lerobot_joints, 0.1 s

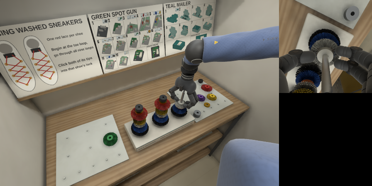R joints 136 18 -118 112 -63 37 -55, 642 -3 948, -3 -2 -100, -55 -84 3, 37, tips 0 -31 158, 15 29 161, -15 29 161. Torso joints 448. Base. Camera 65 141 1542, 72 13 -68, 15 -99 -2
{"j1.pos": 135.6, "j2.pos": 17.9, "j3.pos": -118.2, "j4.pos": 112.4, "j5.pos": -63.3, "j6.pos": 36.8, "j7.pos": -55.2, "grip.pos": 25, "thumb_x.pos": 0.0, "thumb_y.pos": -31.1, "thumb_z.pos": 158.3, "index_x.pos": 15.2, "index_y.pos": 28.9, "index_z.pos": 160.5, "middle_x.pos": -15.2, "middle_y.pos": 28.7, "middle_z.pos": 160.6, "t1.pos": 447.7, "forward.pos": 0.0, "left.pos": 0.0, "turn_left.pos": 0.0}

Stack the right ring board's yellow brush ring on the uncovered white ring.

{"j1.pos": 135.8, "j2.pos": 18.3, "j3.pos": -118.9, "j4.pos": 111.4, "j5.pos": -63.7, "j6.pos": 37.2, "j7.pos": -56.8, "grip.pos": 24, "thumb_x.pos": 0.0, "thumb_y.pos": -31.1, "thumb_z.pos": 158.4, "index_x.pos": 15.2, "index_y.pos": 29.2, "index_z.pos": 160.5, "middle_x.pos": -15.2, "middle_y.pos": 28.7, "middle_z.pos": 160.4, "t1.pos": 447.7, "forward.pos": 0.0, "left.pos": 0.0, "turn_left.pos": 0.0}
